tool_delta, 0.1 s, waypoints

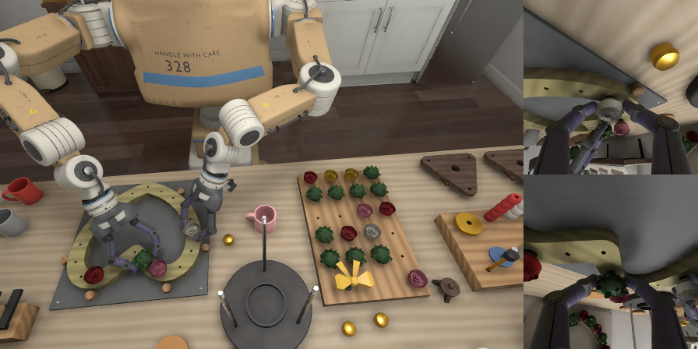R -279 606 229, 37 82 -43, 76 0 65, 34, tips 0 -25 146, 0 25 146. L -177 606 301, -40 83 -40, 71 0 -70, 34, tips 0 24 145, 0 -26 146. Base. Camera 655, -1 79 62, 100 1 0

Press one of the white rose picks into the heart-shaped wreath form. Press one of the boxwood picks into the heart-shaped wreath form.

R494500492500501500509t500494500i500506501 L494500492501501501508t500506500i500496500 B500499500
